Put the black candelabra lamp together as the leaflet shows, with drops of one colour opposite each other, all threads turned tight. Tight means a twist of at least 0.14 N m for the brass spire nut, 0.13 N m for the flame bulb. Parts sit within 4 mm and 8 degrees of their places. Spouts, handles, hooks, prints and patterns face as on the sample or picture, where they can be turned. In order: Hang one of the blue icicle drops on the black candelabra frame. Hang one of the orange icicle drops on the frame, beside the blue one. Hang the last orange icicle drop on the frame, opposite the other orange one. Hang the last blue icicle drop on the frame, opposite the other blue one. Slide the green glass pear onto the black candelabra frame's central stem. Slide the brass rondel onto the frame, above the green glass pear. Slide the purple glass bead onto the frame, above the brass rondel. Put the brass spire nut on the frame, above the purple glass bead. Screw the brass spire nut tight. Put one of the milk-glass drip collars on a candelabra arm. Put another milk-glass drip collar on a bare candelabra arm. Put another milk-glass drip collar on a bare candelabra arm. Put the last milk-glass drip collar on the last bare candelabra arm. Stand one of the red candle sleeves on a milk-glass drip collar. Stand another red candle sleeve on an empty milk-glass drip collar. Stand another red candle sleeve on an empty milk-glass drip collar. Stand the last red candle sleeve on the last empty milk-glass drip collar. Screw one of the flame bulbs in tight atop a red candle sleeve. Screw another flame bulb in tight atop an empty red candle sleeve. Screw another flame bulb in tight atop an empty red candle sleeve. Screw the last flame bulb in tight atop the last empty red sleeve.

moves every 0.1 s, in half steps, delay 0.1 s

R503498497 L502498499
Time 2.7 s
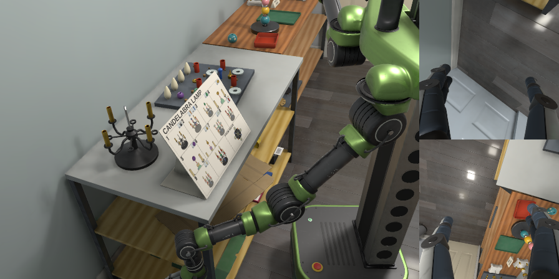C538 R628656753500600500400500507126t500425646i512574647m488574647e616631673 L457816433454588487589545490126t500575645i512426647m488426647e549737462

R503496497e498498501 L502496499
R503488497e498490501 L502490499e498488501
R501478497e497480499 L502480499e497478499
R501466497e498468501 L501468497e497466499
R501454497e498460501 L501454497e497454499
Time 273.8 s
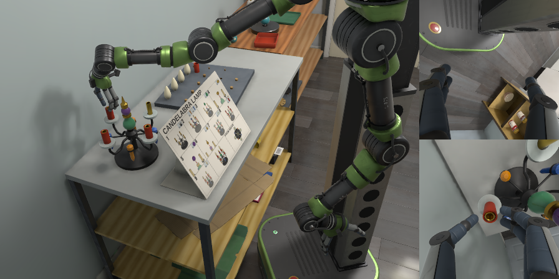C538 R388703572499600500576500435038t500472646i512527647m488527646e488646568 L604799469539592507590461517126t500575645i512426647m488426647e621688473

R526420591500514500500
R533450616502518499500
R539478630500520497500
R544492636500522497500
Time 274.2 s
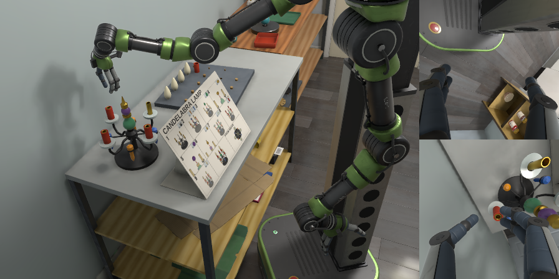C538 R391689584499600500572501430038t500472646i512527647m488527646e489649573 L604799469539592507590461517126t500575645i512426647m488426647e621688473

R549498637500522500500
R551498636500522500500
R557500633500522500500
R561500630500522500500
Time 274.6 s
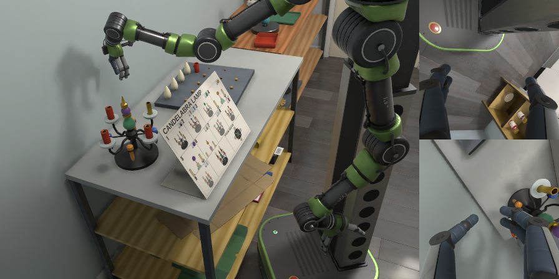C538 R398688607500600500562500422038t500472646i512527647m488527646e493654584 L604799469539592507590461517126t500575645i512426647m488426647e621688473

R567502628502522499500
R571500625502522499500
R577500623502522499500
R580500621500522500500
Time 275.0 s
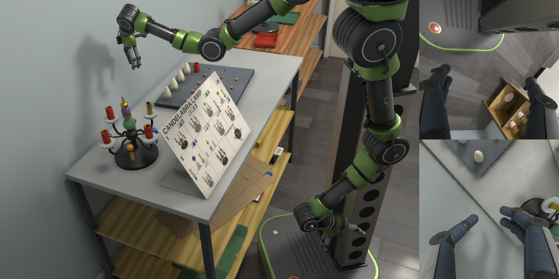C538 R407688626500600500553500415038t500472646i512527647m488527646e498658593 L604799469539592507590461517126t500575645i512426647m488426647e621688473

R586500616500522500500
R589500613500524500500
R592500611502524499500
R597500607502524499500
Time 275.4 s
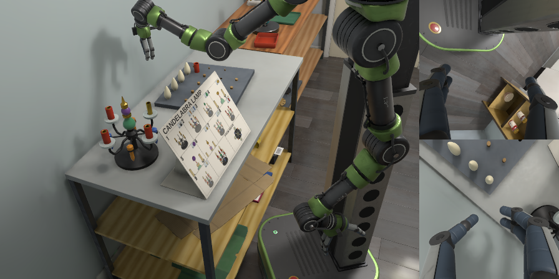C538 R422689649500600500541500409038t500472646i512527647m488527646e505662602 L604799469539592507590461517126t500575645i512426647m488426647e621688473

R602500603502522499500
R605500598500522500500
R608500595500524500500
R613500592500524500500
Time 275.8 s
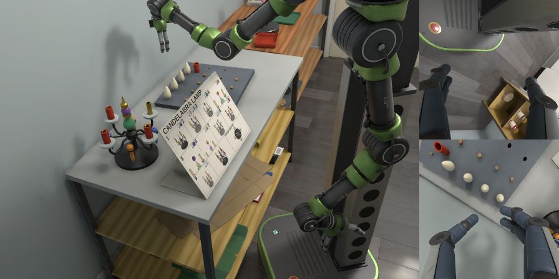C538 R438689667500600500528500404038t500472646i512527647m488527646e512666609 L604799469539592507590461517126t500575645i512426647m488426647e621688473

R616500586502524499500
R620500581502524499500
R622500577502524499500
R625500572500524500500
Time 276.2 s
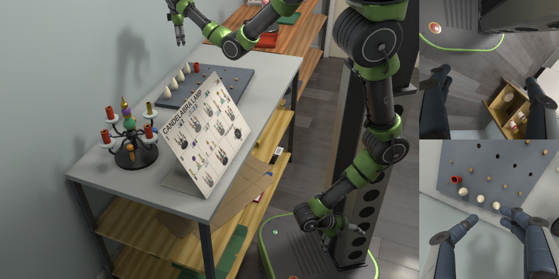C538 R457690682500600500514500401038t500472646i512527647m488527646e521669615 L604799469539592507590461517126t500575645i512426647m488426647e620688473

R627500568500524500500
R631500563500526500500
R633504558502526499500
R632514551502526499500
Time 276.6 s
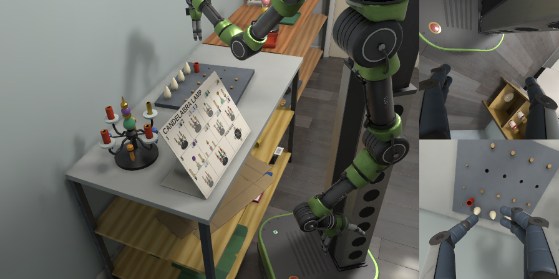C538 R478690694500600500500500400038t500472646i512527647m488527646e530673619 L604799469539592507590461517126t500575645i512426647m488426647e620688473

R619542544500522500500
R598574534500518500500
R563606522
R534626511
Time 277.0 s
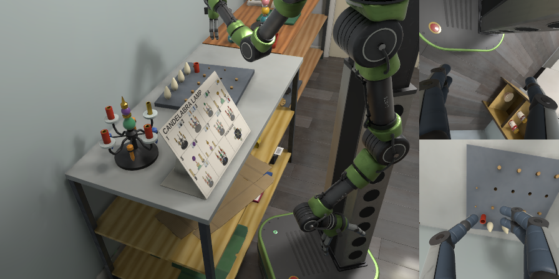C538 R496694701500600500488500401038t500472646i512527647m488527646e539677620 L604799469539592507590461517126t500575645i512426647m488426647e620688473

R514636502
R506636498
R503618498
R500594497
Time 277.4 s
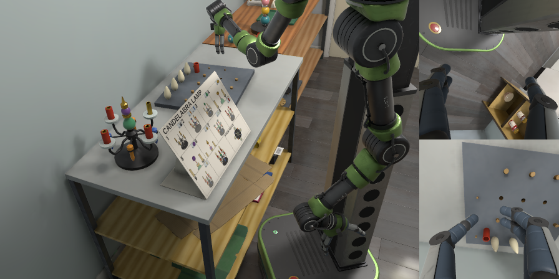C538 R502715704500600500485500401038t500472646i512527647m488527646e544681615 L604799469538592507590461517126t500575645i512426647m488426647e620688473

R502556499
R502528499
hold
hold
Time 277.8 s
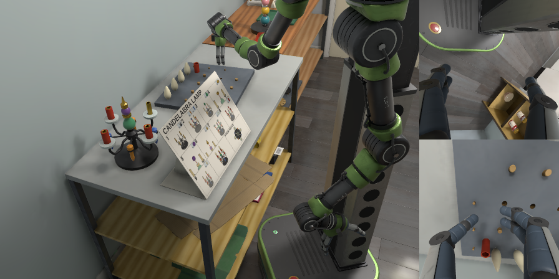C538 R502730704500600500485500401038t500472646i512527647m488527646e545682613 L604799469539592507590461517126t500575645i512426647m488426647e620688473

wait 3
R500498497
hold
hold
R500496497 B498498502
B492492509
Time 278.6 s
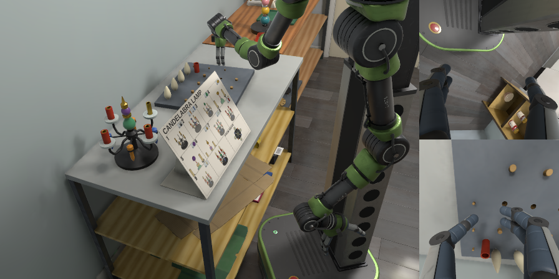C538 R502731704500600500485500401038t500472646i512527647m488527646e545682613 L604799469539592507590461517126t500575645i512426647m488426647e620688473

R502498499 B484483519
B476473529
B469465537
B463459544
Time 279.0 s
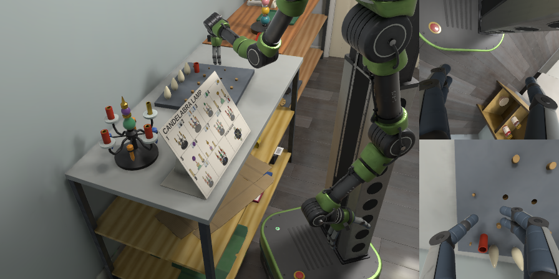C538 R496730706500600501491501400038t500472646i512527647m488527646e545682618 L614799479538592510589461523126t500575645i512426647m488426647e628688481

B460455549
B458453551
B458452552
B459453551
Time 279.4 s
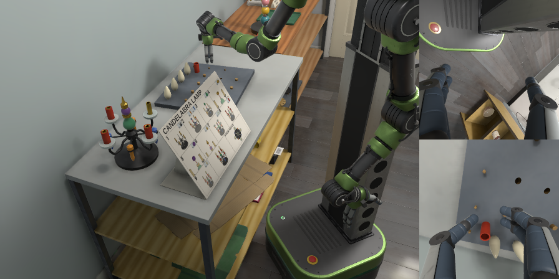C538 R483731712500600500506500400038t500472646i512527647m488527646e545682632 L634799505536592515585461536126t500575645i512426647m488426647e646688508

B462456548
B466462542
B471468535
B478476526
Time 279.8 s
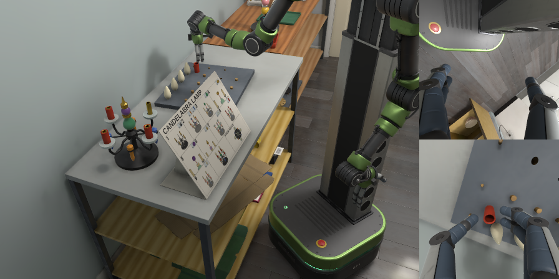C538 R470731716500600500520500402038t500472646i512527647m488527646e543682645 L648799531534592520579461547126t500575645i512426647m488426647e661688537

B486485517
hold
hold
hold
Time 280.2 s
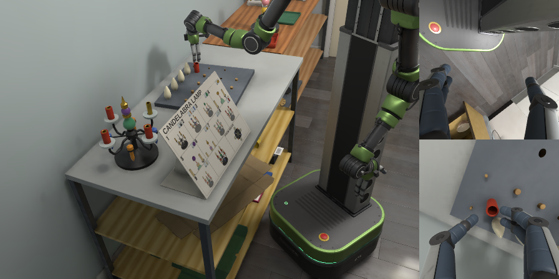C538 R467731717500600500524500403038t500472646i512527647m488527646e541682650 L652799540533592521577461550126t500575645i512426647m488426647e665688549

hold
hold
hold
hold
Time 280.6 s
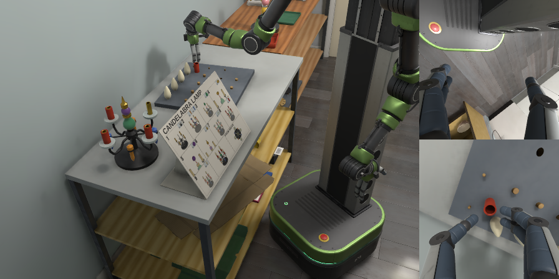C538 R466731716500600500524500403038t500472646i512527647m488527646e541682649 L651799539533592521577461550126t500575645i512426647m488426647e665688548

hold
hold
hold
hold
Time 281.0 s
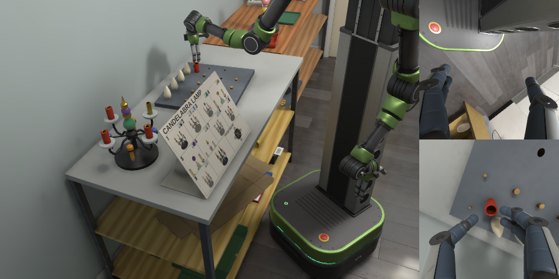C538 R466731716500600500524500403038t500472646i512527647m488527646e541682650 L652799539533592521577461550126t500575645i512426647m488426647e665688549

hold
R504520499
R505542496500502500500
R507556494
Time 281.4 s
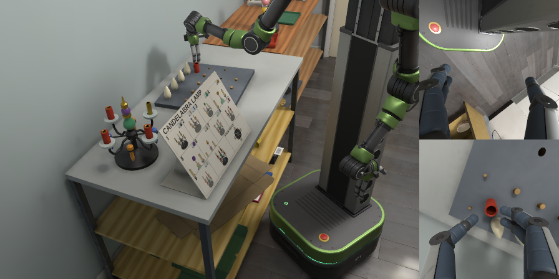C538 R466732716500600500524500403038t500472646i512527647m488527646e541682650 L652799539533592521577461550126t500575645i512426647m488426647e665688549

R505558495
R503546497
R502534499
R502518499
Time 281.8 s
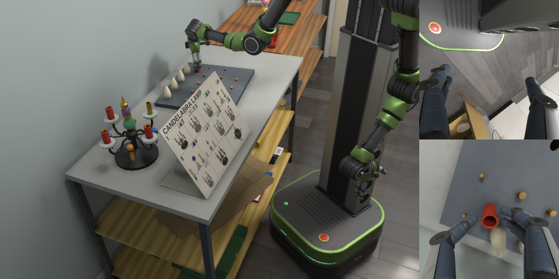C538 R467741715500600500523500403038t500472646i512527647m488527646e542682649 L652799539533592521577461550126t500575645i512426647m488426647e665688549

hold
hold
R502498499
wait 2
Rt500505500i500495500m500495500
hold
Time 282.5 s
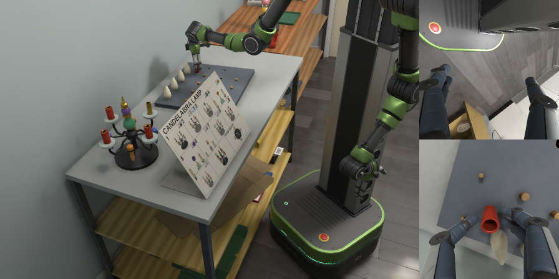C538 R467743716500600500523500403038t500472646i512527647m488527646e542682649 L652799539533592521577461550126t500575645i512426647m488426647e665688549

Rt500505500i500495500m500495500
Rt500505500i500495500m500495500
Rt500505500i500495500m500495500
Rt500505500i500495500m500495500
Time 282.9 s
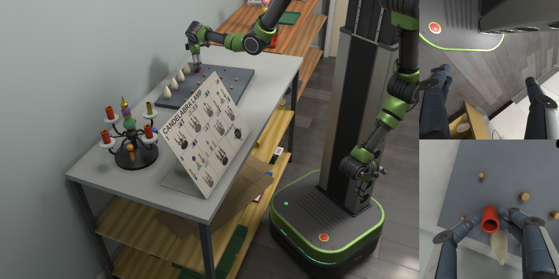C538 R467743716500600500523500403026t500478646i512521647m488521646e542682649 L652799539533592521577461550126t500575645i512426647m488426647e665688549

Rt500503500i500495500m500495500
Rt500502499i500498499m500499499
Rt500506497i500496498m500496498
Rt500510496i500494497m500494497
Ri500493498m500493498
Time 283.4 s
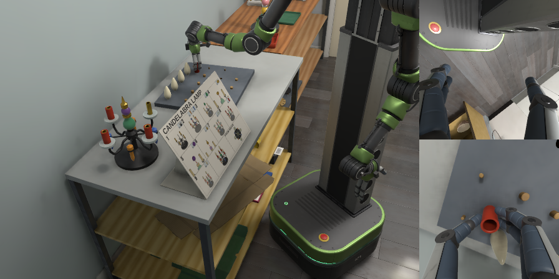C538 R467743716500600500523500403021t500481645i512518647m488518646e542682649 L652799539533592521577461550126t500575645i512426647m488426647e665688549

Rt500509497i500493498
Rm500493498
hold
hold
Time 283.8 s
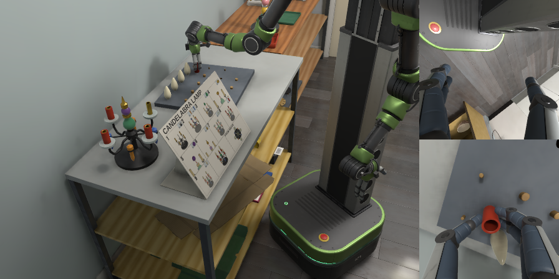C538 R467743716500600500523500403019t500482645i512518646m488518646e542682649 L652799539533592521577461550126t500575645i512426647m488426647e665688549

R501466498
R499436490
R491410467500498500500
R485406438500496500500
R476418407500492500500
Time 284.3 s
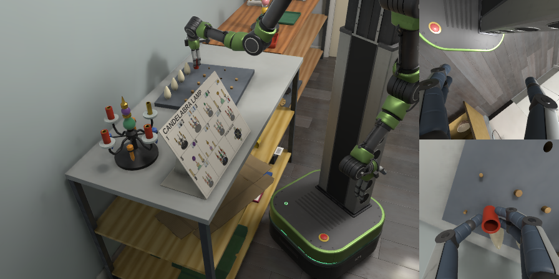C538 R467737715500600500523500403019t500482645i512518646m488518646e542683648 L651799539533592521577461550126t500575645i512426647m488426647e665688549

R470438386498490499500
R465452375498488499500
R464458373498488499500
R464460371498490501500
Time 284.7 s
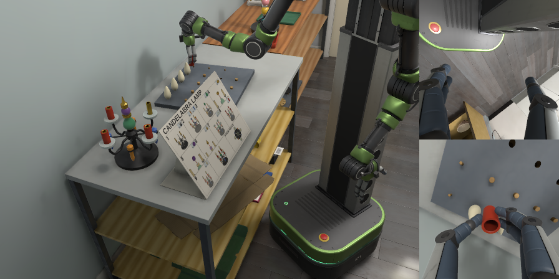C538 R462725700500600500527500404019t500482645i512518646m488518646e542684642 L652799539533592521577461550126t500575645i512426647m488426647e665688549

R466460370498490501500
R466458370498490501500
R466458370498488501500
R464460371498488501500
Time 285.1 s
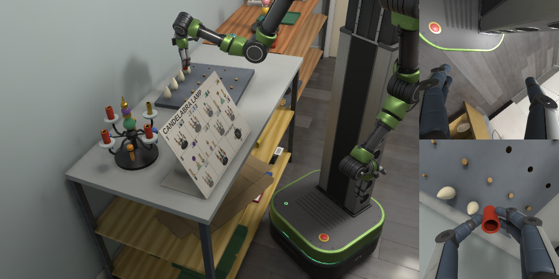C538 R455717676500600500534500406019t500482645i512518646m488518646e541685635 L651799539533592521577461550126t500575645i512426647m488426647e665688549

R464460371498488499500
R464460371499490498500
R466460370498490501500
R466460370498490501500
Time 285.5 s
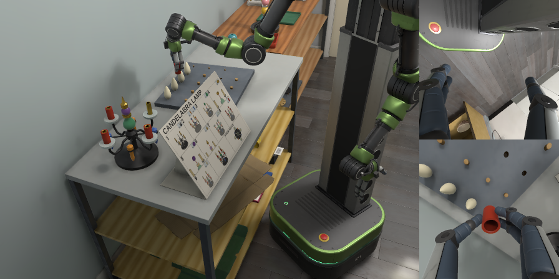C538 R449711654500600499540499408019t500482645i512518646m488518646e537684629 L651799539533592521577461550126t500575645i512426647m488426647e665688549

R466460370498488501500
R464458371498488501500
R464458371498488501500
R464458371498488501500
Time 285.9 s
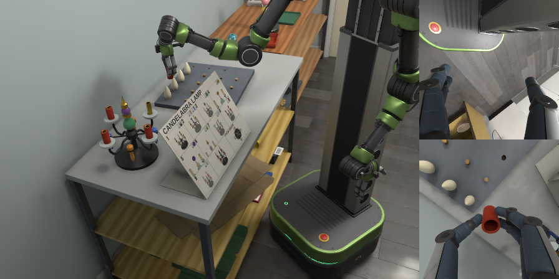C538 R443706635500600499545499411019t500482645i512518646m488518646e531680621 L651799539533592521577461550126t500575645i512426647m488426647e665688549

R466460370498490499500
R466460372500490500500
R466458372500490500500
R466458372498488501500
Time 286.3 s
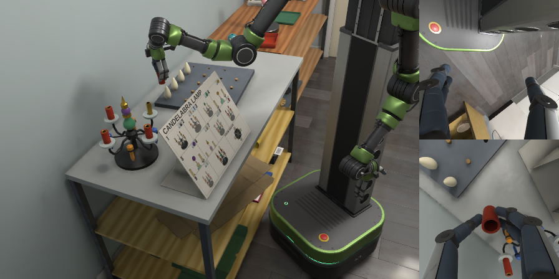C538 R436698611501600498551498414019t500482645i512518646m488518646e523675613 L651799539533592521577461550126t500575645i512426647m488426647e665688549

R466458370498488501500
R466464370498488501500
R467472376498488501500
R475500403
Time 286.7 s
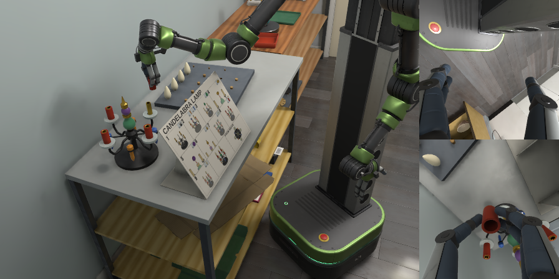C538 R430692590501600498557498418019t500482645i512518646m488518646e516666602 L652799539533592521577461550126t500575645i512426647m488426647e665688549

R484526436
R493532469
hold
hold
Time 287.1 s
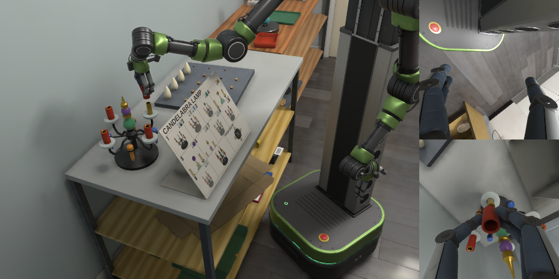C538 R426693577501600498560498420019t500482645i512518646m488518646e513661596 L652799539533592521577461550126t500575645i512426647m488426647e665688549

R502502501
hold
hold
hold
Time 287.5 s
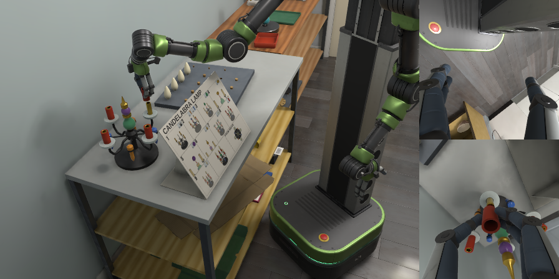C538 R426695576501600497560497420019t500482645i512518646m488518646e513661596 L652799539533592521577461550126t500575645i512426647m488426647e665688549

hold
hold
R502498501
hold
R502498501
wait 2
R504502501500498500500t500508498i500492497m500492497
R506508500
R506512498499498498500
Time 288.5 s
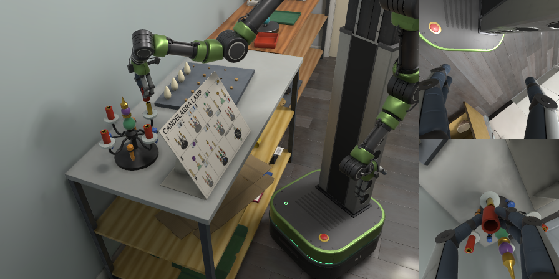C538 R426695576501600497560497420019t500482645i512518646m488518646e513662596 L652799539533592521577461550126t500575645i512426647m488426647e665688549

R506514498
R504516499
R504520499
R502526501
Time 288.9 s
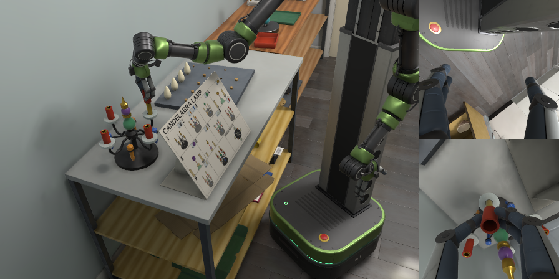C538 R427698576502600497561497421019t500481645i512517646m488518646e514662596 L652799539533592521577461550126t500575645i512426647m488426647e665688549

R502536501
R502548501
R502556501
R502552501
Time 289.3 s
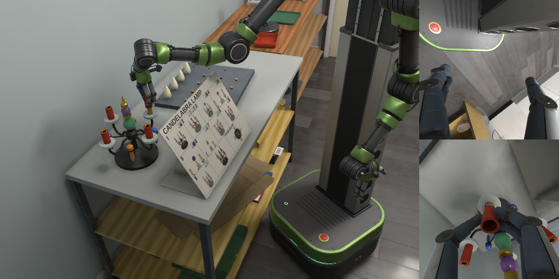C538 R427705576502600497561497421019t500481645i512517646m488518646e515663597 L652799539533592521577461550126t500575645i512426647m488426647e665688549

R502538501
R502522501
hold
hold
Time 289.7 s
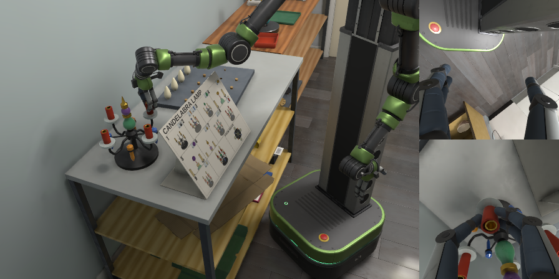C538 R427711576502600497561497421019t500481645i512517646m488518646e516664597 L652799539533592521577461550126t500575645i512426647m488426647e665688549

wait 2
Rt500504499i500497499m500496499
Rt500499500i500499500m500499500
Rt500498500i500501500m500501500
Rt500497500i500503500m500503500
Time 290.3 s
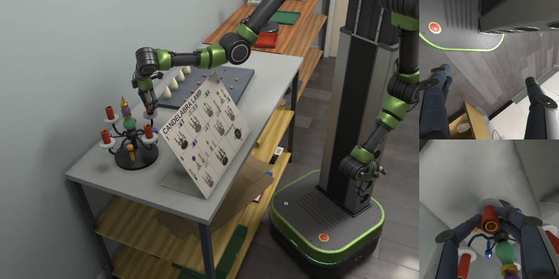C538 R427712576502600497561497421021t500480645i512518646m488519646e516665597 L652799539533592521577461550126t500575645i512426647m488426647e665688549

Rt500496500i500504500m500504500
R502498499t500492500i500508500m500508500
Rt500485500i500516500m500516500
Rt500484500i500517500m500516500
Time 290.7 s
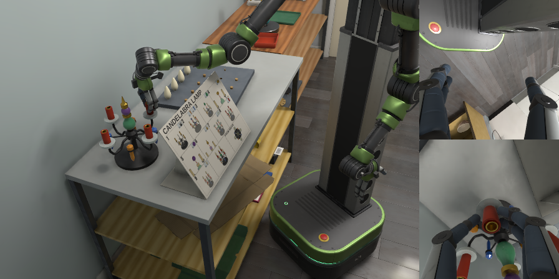C538 R427712576502600497561497421033t500474646i512524646m488525646e516665597 L652799539533592521577461550126t500575645i512426647m488426647e665688549

Rt500488500m500512500
hold
hold
hold
R502480501
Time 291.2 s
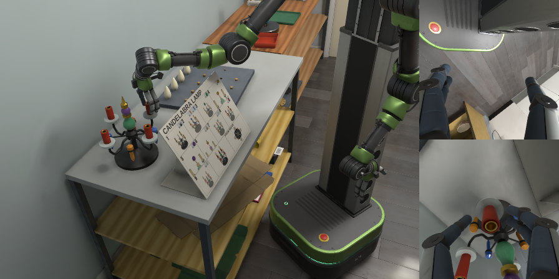C538 R427712576502600497561497421061t500460646i512539646m488538646e516664597 L652799539533592521577461550126t500575645i512426647m488426647e665688549

R502450501
R505426519
R512416549498500499500
R519436584
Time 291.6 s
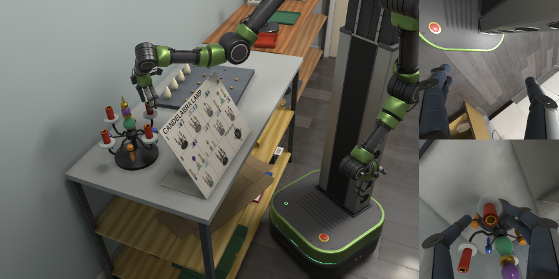C538 R427707576502600497561497421062t500460646i512539646m488539646e515664597 L652799539533592521577461550126t500575645i512426647m488426647e665688549

R525472611497500497500
R527504627496500495500
R529522633496500495500
R530526635495500495500
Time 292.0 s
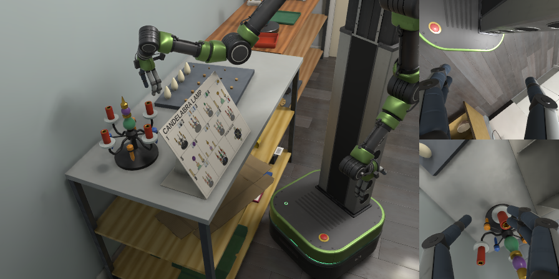C538 R430699593503600495561494421062t500460646i512539646m488539646e518669605 L652799539533592521577461550126t500575645i512426647m488426647e665688549

R530528635
R530528635495500497500
R530528635497500497500
R530528635497500497500
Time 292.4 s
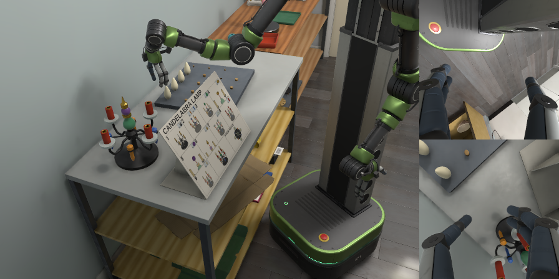C538 R435704615505600492560491421062t500460646i512539646m488539646e523675616 L652799539533592521577461550126t500575645i512426647m488426647e665688549

R530528635497500497500
R530528635495500497500
R530528635495500497500
R531528635495500497500
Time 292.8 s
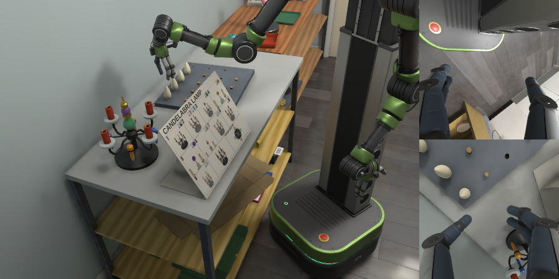C538 R439709638508599490560487421062t500460646i512539646m488539646e527678626 L651799539533592521577461550126t500575645i512426647m488426647e665688549

R531530635497500497500
R531528633497500497500
R529528633497500497500
R530526635497500497500
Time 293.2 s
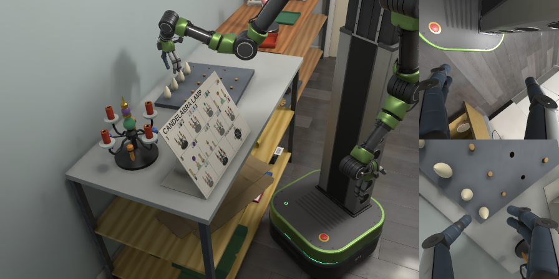C538 R444714660510599487560484422062t500460646i512539646m488539646e530679635 L651799539533592521577461550126t500575645i512426647m488426647e665688549

R530528635497500497500
R531528635497500497500
R531528635495500497500
R530526631
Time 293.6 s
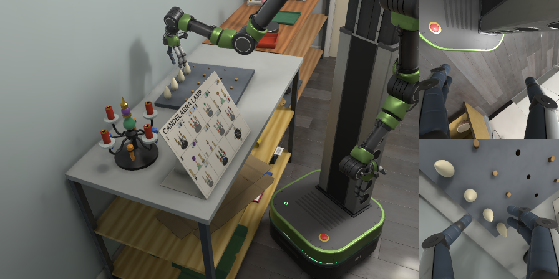C538 R448719682512598485560480422062t500460646i512539646m488539646e530677644 L651799539533592521577461550126t500575645i512426647m488426647e665688549

R529524625497500497500
R524520608
R519514582498500499500
R514510550
